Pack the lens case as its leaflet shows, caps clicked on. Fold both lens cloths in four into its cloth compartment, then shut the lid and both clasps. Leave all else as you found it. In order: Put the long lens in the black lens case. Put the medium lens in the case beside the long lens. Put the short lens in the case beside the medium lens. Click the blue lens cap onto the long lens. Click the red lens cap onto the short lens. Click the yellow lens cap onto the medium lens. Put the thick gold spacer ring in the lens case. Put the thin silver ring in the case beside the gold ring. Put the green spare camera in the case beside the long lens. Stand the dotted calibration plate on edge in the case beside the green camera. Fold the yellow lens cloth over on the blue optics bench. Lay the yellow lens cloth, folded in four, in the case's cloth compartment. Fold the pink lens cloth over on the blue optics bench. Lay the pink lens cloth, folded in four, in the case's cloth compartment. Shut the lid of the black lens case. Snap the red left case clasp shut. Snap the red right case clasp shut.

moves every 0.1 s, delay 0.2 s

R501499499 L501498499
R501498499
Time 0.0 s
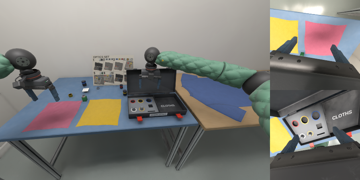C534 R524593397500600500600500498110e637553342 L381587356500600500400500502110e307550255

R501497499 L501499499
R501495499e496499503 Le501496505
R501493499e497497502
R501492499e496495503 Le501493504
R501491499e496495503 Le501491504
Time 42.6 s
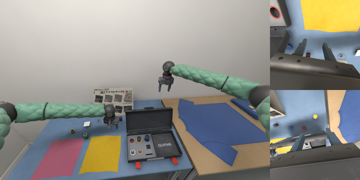C534 R562623431500600500599500510069e645567333 L454682384502600507401500517055e347584325

L500504545497506501500
L513506542
L521507541500501501500
L525508539e545511530
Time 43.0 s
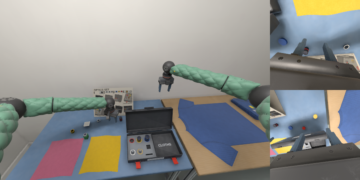C534 R562623430500600500599500510069e646566333 L451684402501600500404501527055e352582331

L526507538e546510529
L520505529
L513502517
L505500507
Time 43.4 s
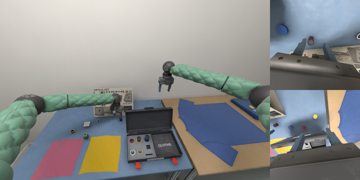C534 R562623430500600500599500510069e645566333 L460688418500600499404501528055e367585341

L501499501
hold
hold
L500504499500500500497
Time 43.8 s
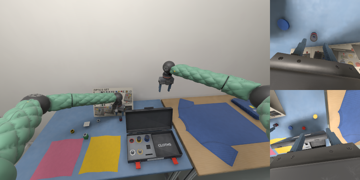C534 R562623430500600500599500510069e645566333 L462688421500600500404500527055e371586343

L502509498
L502516497
L502519497500500500493
L502521498
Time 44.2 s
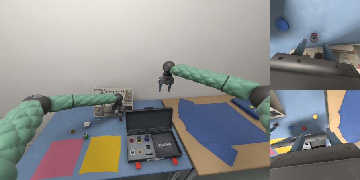C534 R562623430500600500599500510069e645566333 L463691421500600500404501527052e372588344

L501521498e516513505
L500517499e515510505
L499509500e512510503
L499504499
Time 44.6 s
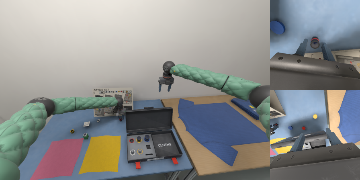C534 R562623430500600500599500510069e645566333 L463700420500600499404501527047e375592344

hold
hold
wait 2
L500499499
L501499498
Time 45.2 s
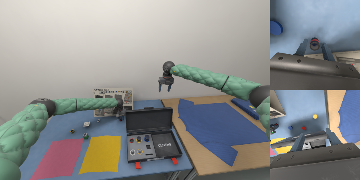C534 R562623430500600500599500510069e645566333 L463702421500600500404500527047e376594344

hold
hold
L499498499
hold
L499498499501500500471
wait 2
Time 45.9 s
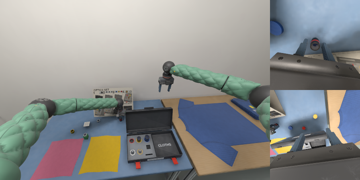C534 R562623430500600500599500510069e645566333 L463702420500600500404500527047e376594344

hold
hold
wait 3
L498489499
L497478499
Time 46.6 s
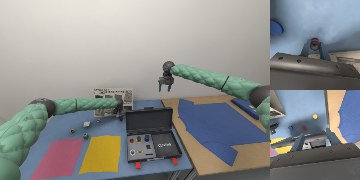C534 R562623430500600500599500510069e645566333 L463702420500600500404500527029e375594344

L494463497
L491457492e490482500
L485462480e482483494
L480476466499500500500e475488487
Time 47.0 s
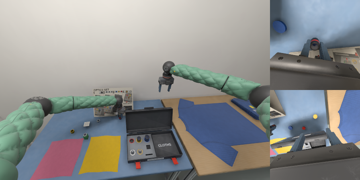C534 R562623430500600500599500510069e645566332 L462692419500600501404500527029e372590343

L476488458
L476493457
L479496455
L486496453500498500500e479500482
